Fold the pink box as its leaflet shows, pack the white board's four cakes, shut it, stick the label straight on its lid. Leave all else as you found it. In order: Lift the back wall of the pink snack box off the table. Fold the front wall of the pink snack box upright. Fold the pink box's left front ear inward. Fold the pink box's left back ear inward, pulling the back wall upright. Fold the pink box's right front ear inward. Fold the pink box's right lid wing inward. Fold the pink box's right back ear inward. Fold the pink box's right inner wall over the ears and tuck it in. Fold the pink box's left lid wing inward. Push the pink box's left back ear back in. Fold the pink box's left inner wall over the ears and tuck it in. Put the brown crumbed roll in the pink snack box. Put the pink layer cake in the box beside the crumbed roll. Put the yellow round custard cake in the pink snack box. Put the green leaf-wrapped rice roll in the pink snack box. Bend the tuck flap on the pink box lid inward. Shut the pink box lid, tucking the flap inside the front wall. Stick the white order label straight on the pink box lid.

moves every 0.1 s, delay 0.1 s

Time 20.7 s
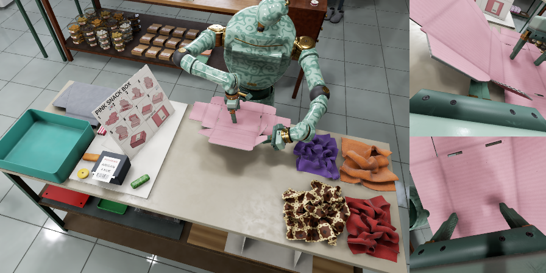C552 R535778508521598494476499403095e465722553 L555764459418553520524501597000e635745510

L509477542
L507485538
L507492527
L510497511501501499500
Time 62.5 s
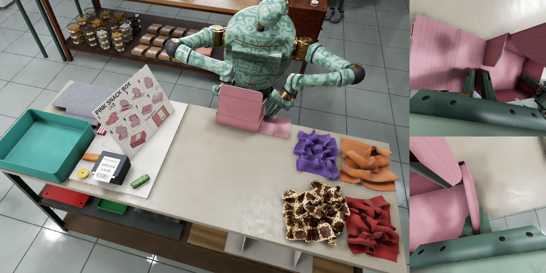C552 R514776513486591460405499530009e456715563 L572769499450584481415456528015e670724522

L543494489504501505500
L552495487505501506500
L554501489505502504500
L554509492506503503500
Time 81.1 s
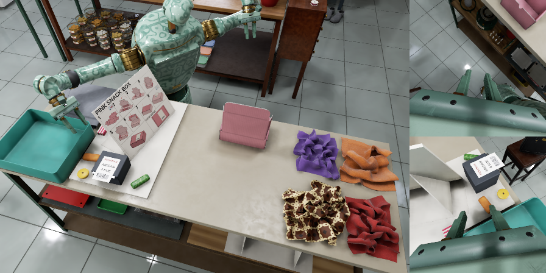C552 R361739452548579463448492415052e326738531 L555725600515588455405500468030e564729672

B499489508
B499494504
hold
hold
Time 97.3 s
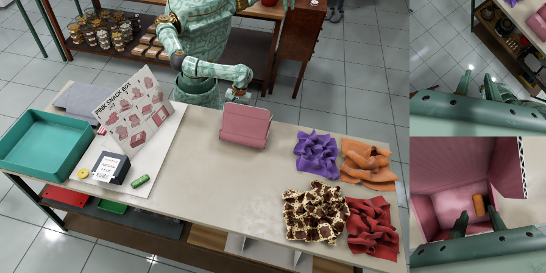C552 R528753485489597477404496528045e466702522 L607700628516588455406500466030e610700705

R466456514502499510500
R461458512501499509500
R458460510500500507500
R455462508500500504500
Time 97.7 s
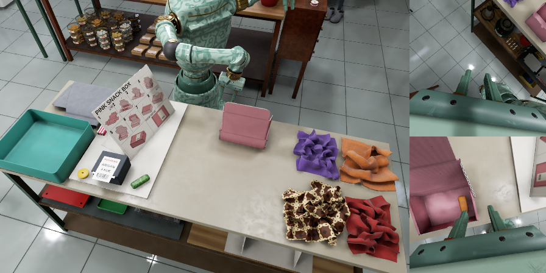C552 R515734490477595478405483526045e458687522 L607700628516588455406500466030e610700705

R453463506499499502500
R452466504498499499500e454476508
R451468503497499497500
R450470503496499495500
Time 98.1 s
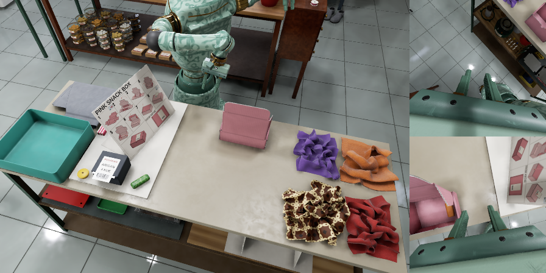C552 R496719493475594475405482526045e440676525 L607700628516588455406500466030e610700705

R450473502495499493500
R448475502495498491500
R447477501495498489500
R447479501494498488500
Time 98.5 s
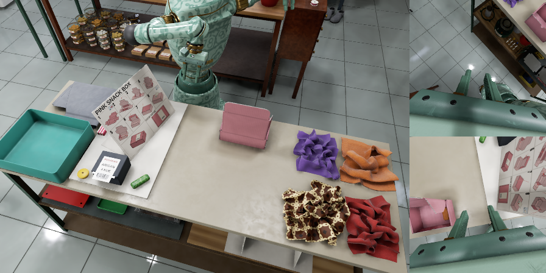C552 R475707494486594468403493524045e416675531 L607700628516588455406500466030e610700705

R447481501494498486500
R446484502494498485500
R445486502493498485500
R446489502493498486500
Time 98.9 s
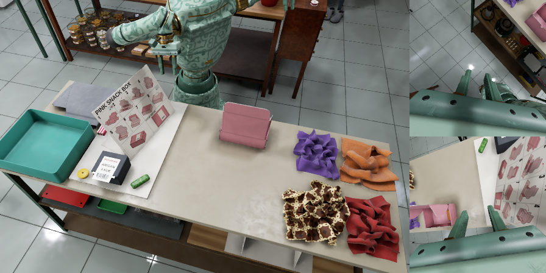C552 R453699495506591460403515521045e393686540 L607700628516588455406500466030e610700705

R445492502494498486500
R444496502495498487500e475539527 Le499500500
R443499502496499488500e477534530
R439503502496499489500e478529534
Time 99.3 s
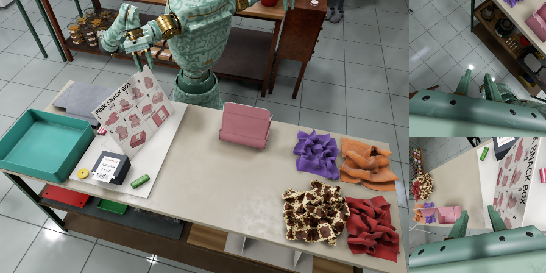C552 R432695496526584453408537515045e380704551 L607700628516588455406500466030e610700705

R441507502496499491500e482525533
R444514501498500494500
R447519501500500496500
R450525500502500499500
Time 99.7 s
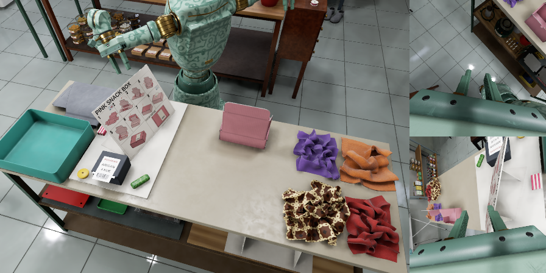C552 R404699496539577449414551512045e371716567 L607700628516588455406500466030e610700705

R452531499504501503500
R457537497505501506500e496507515
R462542496506501509500e497505511
R467546493507502511500e498504509
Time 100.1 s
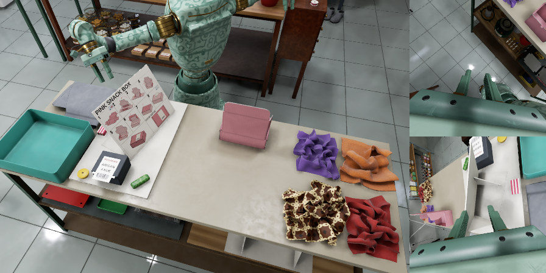C552 R385713496535581454413546515045e369719574 L607700628516588455406500466030e610700705

R472549492508502512500e499503506
R478552490508502514500e500503502
R482553489508502515500e501504500
R487553487508502514500e503506495
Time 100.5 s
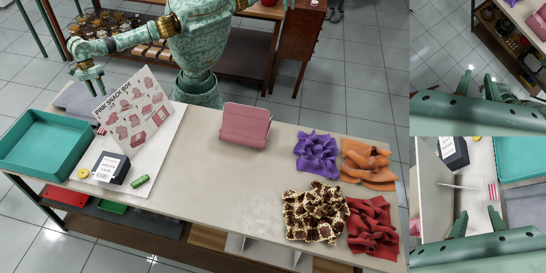C552 R374732492521590462407530520045e369720575 L607700628516588455406500466030e610700705

R491555485508501514500
R495554484508501514500
R497551485507502513500
R499531490504501508500e505502489
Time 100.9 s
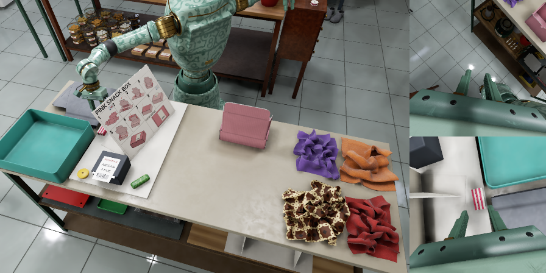C552 R370755487501596473403508524045e371721571 L607700628516588455406500466030e610700705

hold
hold
hold
hold
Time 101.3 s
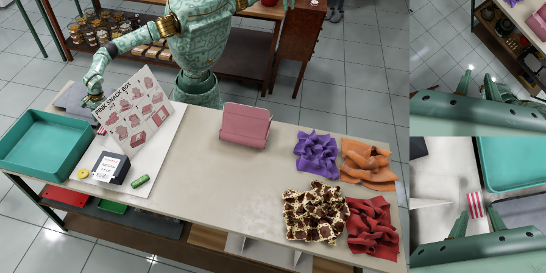C552 R369763484494597477403500525045e372721568 L607700628516588455406500466030e610700705

R500500500
R500500500
hold
hold
R500500500
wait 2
R501510496500501500506
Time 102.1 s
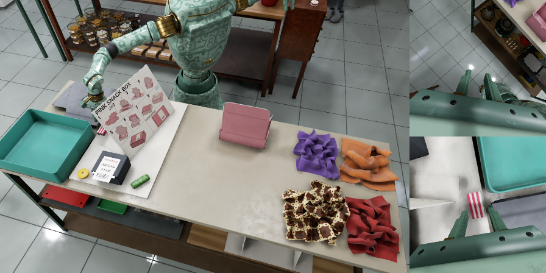C552 R369764484494597477403500525045e372721568 L607700628516588455406500466030e610700705

R502521493500502500500
R501523493
R500520496
R500515499
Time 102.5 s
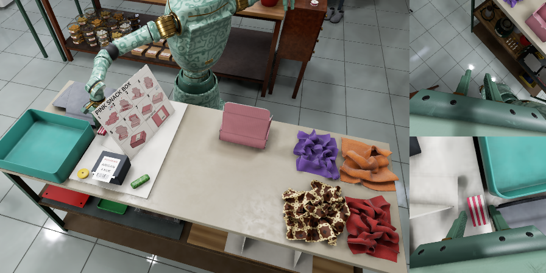C552 R370772481494597477404500527051e373722566 L607700628516588455406500466030e610700705

R500512500
R500507500
hold
hold
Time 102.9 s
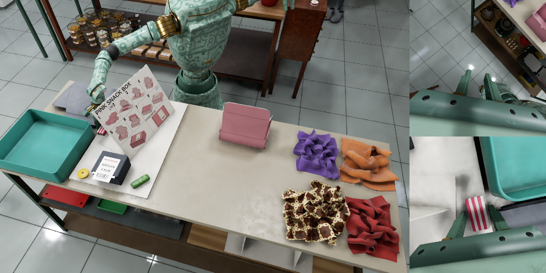C552 R370775481494597477404501527051e373723566 L607700628516588455406500466030e610700705

R499501500500500501497
R499500500
hold
R500500500500500500497
hold
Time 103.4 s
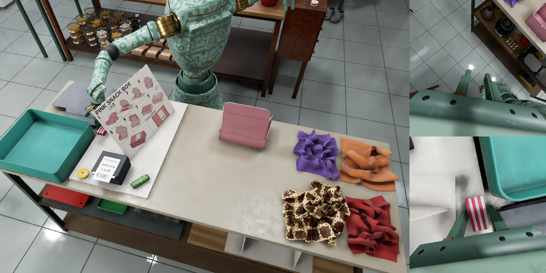C552 R370775481493597477404500527045e373723566 L607700628516588455406500466030e610700705

R500500500500500500497
hold
R500500500500500500497
hold
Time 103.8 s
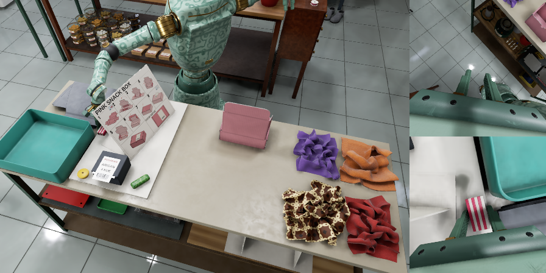C552 R370775481493597477404500527039e373723566 L607700628516588455406500466030e610700705

R499500501500500500497
hold
R500500500500500500497
hold
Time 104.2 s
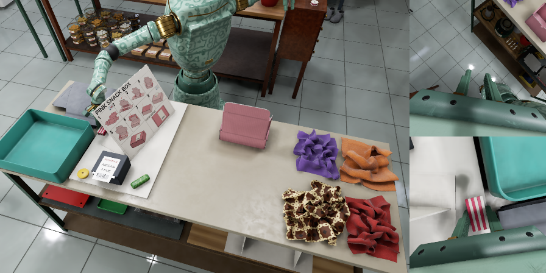C552 R370775481493597477404500527035e373723566 L607700628516588455406500466030e610700705

R500500500
hold
R500500500500500500497
R500500500500500500496
hold
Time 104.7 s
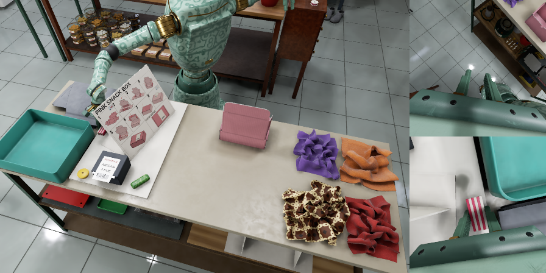C552 R370775481493597477404500527031e373722566 L607700628516588455406500466030e610700705

hold
R501487503
R503473506499500499500
R503463510498499498500
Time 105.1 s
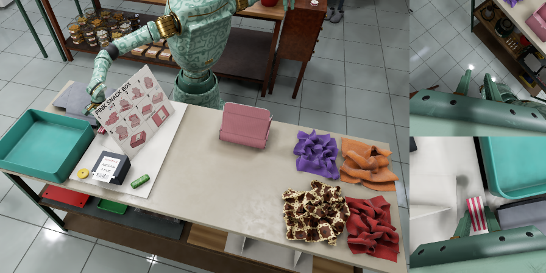C552 R370772482494597477404500527030e373722567 L607700628516588455406500466030e610700705

R501458512497498496500e495498511
R499453514495497493500e495501513
R498449515493497490500e495501515
R499446515491495489500e495498514
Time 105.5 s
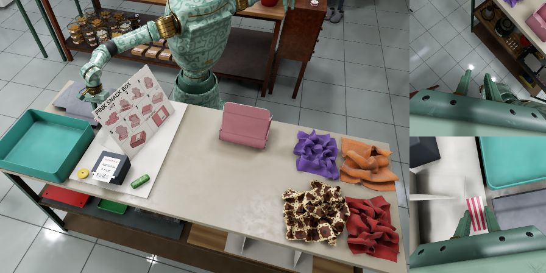C552 R371753487502596471403509524030e370721572 L607700628516588455406500466030e610700705

R502443515490494488500e496497512
R507443514490494488500e497495506
R513445511489494488500e498495502
R520446508489493490500e500497499
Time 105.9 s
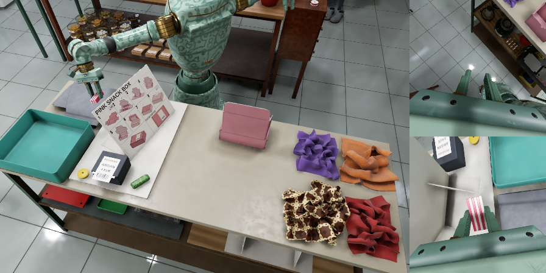C552 R372730493520589458405528513030e369720577 L607700628516588455406500466030e610700705

R526447507489493491500
R533451505490493494500
R538457503491493497500
R544462500493493499500e505493482
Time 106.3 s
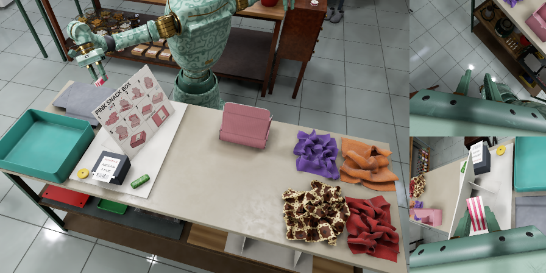C552 R384709496533579448408538499030e369718575 L607700628516588455406500466030e610700705

R547466499494493502500e507490477
R551472498496492505500e508485475
R553476497498492508500e511479473
R555482497500492510500e514477469
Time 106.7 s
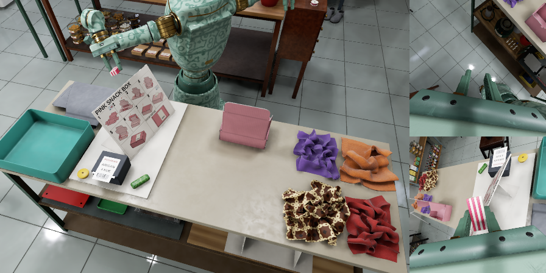C552 R405696495535576446407533486030e371713567 L607700628516588455406500466030e610700705

R556487496501492512500
R557491496503491514500
R557494496505491515500
R556498497506491515500
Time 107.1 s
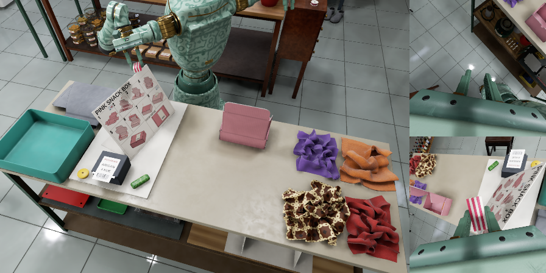C552 R428691493526584452404516475030e379703552 L607700628516588455406500466030e610700705

R556501497506490516500e538470468
R556503497507490516500e538463475
R555504498508490516500e541458480
R555508498509489515500e544462483
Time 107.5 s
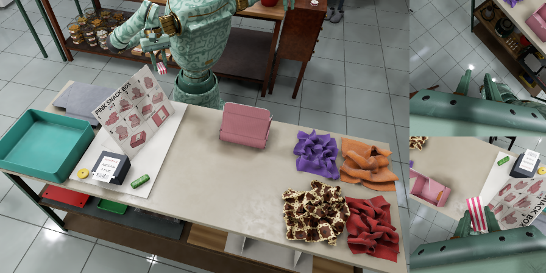C552 R452692492511593464407496463030e395690537 L607700628516588455406500466030e610700705

R555511497509489514500e547464487
R555514497509489513500e551469489
R553516498509489512500
R553520499509488510500
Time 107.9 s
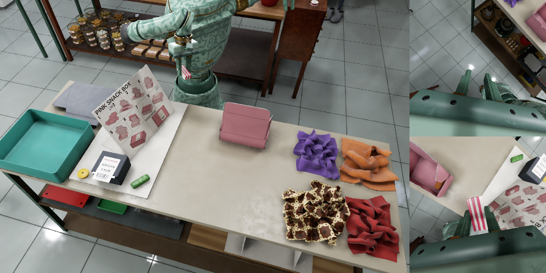C552 R476697490495597478417484447030e415674531 L607700628516588455406500466030e610700705

R553522498509488508500
R553525498509488505500
R552528498508488503500
R549531498506488500500
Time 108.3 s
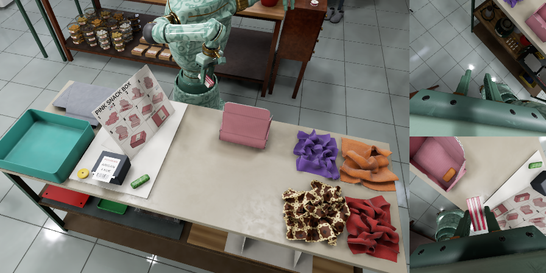C552 R501708490485598491431483430030e446672526 L607700628516588455406500466030e610700705

R548533498505487498500
R546536497504487495500
R545540496503487493500
R542542496502487491500
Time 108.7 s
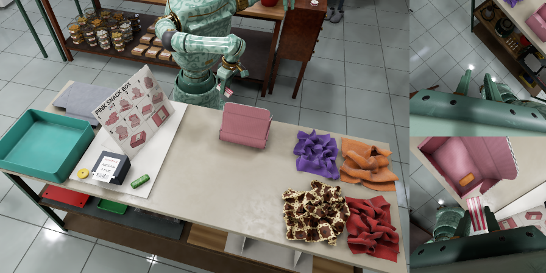C552 R518721489490599494443489419030e459679525 L607700628516588455406500466030e610700705

R540544495500487489500
R537545494499487487500
R534547493498487485500
R531549492497487484500
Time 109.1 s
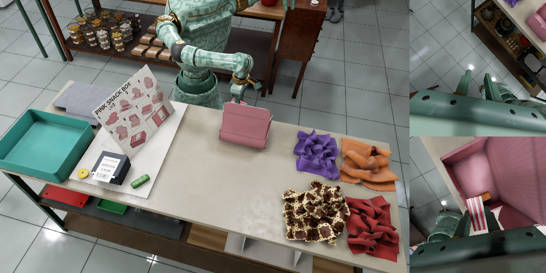C552 R535740487506600494459497409030e468692524 L607700628516588455406500466030e610700705

R528547492497487485500
R517529495498492490500
R505510498
R499500499
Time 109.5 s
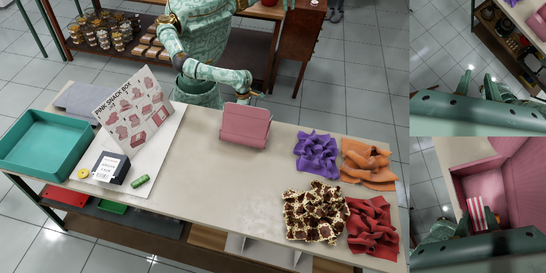C552 R545756485522597493472500404030e468706523 L607700628516588455406500466030e610700705

R499499499
hold
R500502500
R500511500
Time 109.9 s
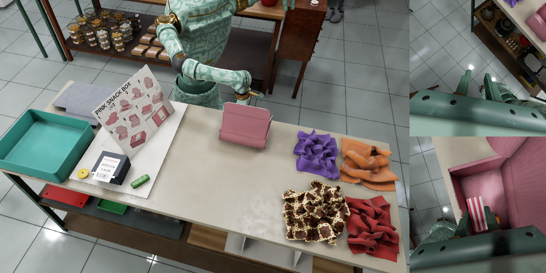C552 R544756485523597493472500404030e468706522 L607700628516588455406500466030e610700705

R501522499500501500500
R501530499
R501531500e502521502
R500528500
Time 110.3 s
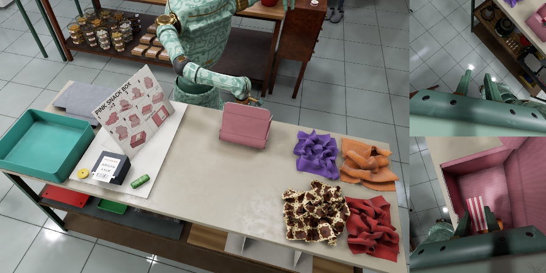C552 R545766484523597493471500404030e469711523 L607700628516588455406500466030e610700705

R499525500
R499520500
R499515501
R500507501
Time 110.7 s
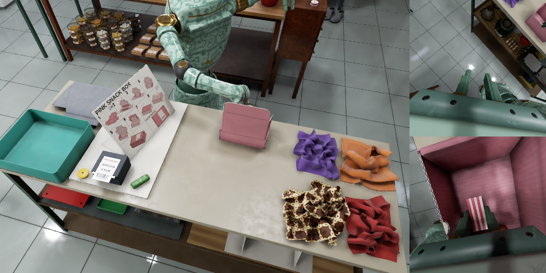C552 R545776484523597493471500404030e469718524 L607700628516588455406500466030e610700705

hold
R500499500
hold
R500499500500500500515
R500498500
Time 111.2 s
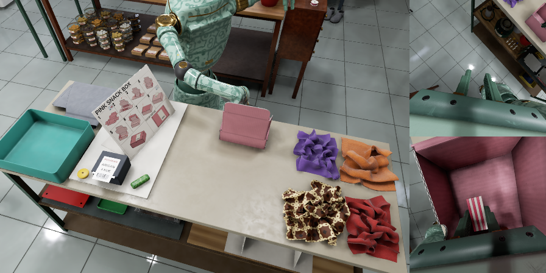C552 R545777484523597493471500404030e469719524 L607700628516588455406500466030e610700705

R499496501
R499490501
R499483500
R500473500
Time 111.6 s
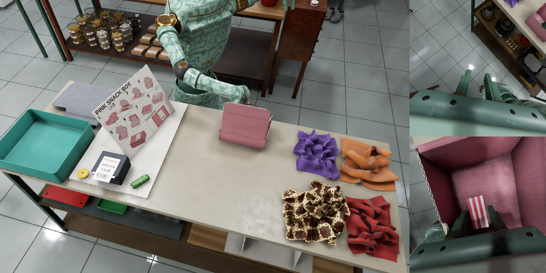C552 R545775484523597493471500404045e469718524 L607700628516588455406500466030e610700705

R499466501
R497458500500500501500
R493453500500501503500
R489450500499503505500
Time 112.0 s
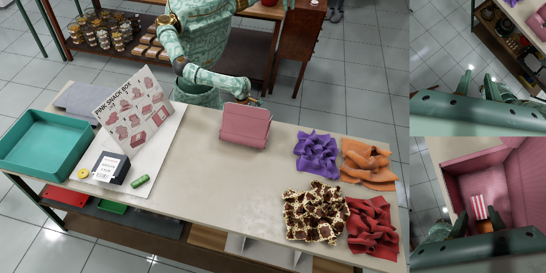C552 R544762484522597493471500404045e468710523 L607700628516588455406500466030e610700705

R483449501499504506500
R477448501500504507500
R472449500500505508500
R468451499501505507500
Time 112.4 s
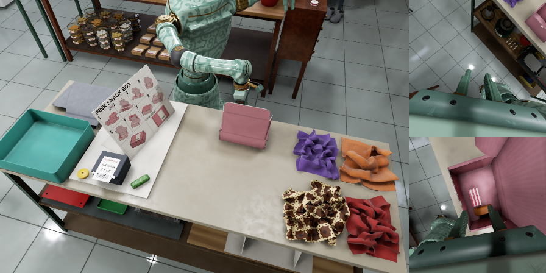C552 R538740484514599491467496406045e466696523 L607700628516588455406500466030e610700705

R465451498501506506500
R463453496502506505500
R463455494502506503500
R462456493501506501500
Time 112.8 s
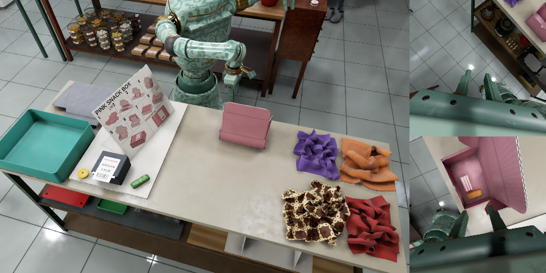C552 R524720483505600491460494409045e461682524 L607700628516588455406500466030e610700705

R460457492501505499500
R458460491499504497500
R458462490498504495500
R456465491496504493500
